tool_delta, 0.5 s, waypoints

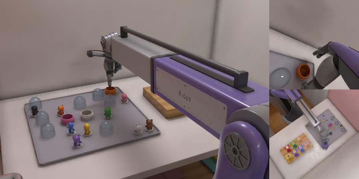R -108 526 1202, 0 100 0, -6 0 100, 82, tips 15 -1 122, 24 95 122, 6 96 123, -9 31 78, -18 32 70. Base. Camera 605, 0 43 90, 100 0 0

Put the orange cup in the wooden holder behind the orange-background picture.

R500502538500500500475t500514500i500486501m500486500r500500499l500500501 B500500500
